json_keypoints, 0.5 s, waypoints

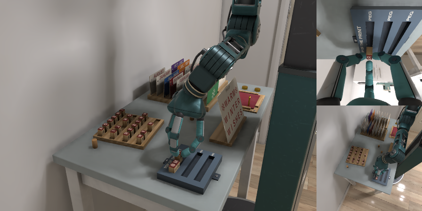R 88 346 60, -6 43 -90, -93 32 21, 15, tips 0 -17 152, 14 8 152, -12 7 151. Base. Camera -238 854 472, 55 -72 -43, -80 -60 -1
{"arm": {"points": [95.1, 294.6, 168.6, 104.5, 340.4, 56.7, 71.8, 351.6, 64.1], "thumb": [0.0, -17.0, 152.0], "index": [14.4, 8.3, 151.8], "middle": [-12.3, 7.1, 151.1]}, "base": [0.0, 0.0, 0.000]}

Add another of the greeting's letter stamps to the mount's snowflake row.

{"arm": {"points": [95.0, 295.8, 154.3, 97.5, 344.0, 44.0, 78.5, 350.5, 48.3], "thumb": [0.0, -14.2, 151.0], "index": [12.4, 6.3, 150.8], "middle": [-11.3, 6.1, 151.1]}, "base": [0.1, 0.0, 0.000]}
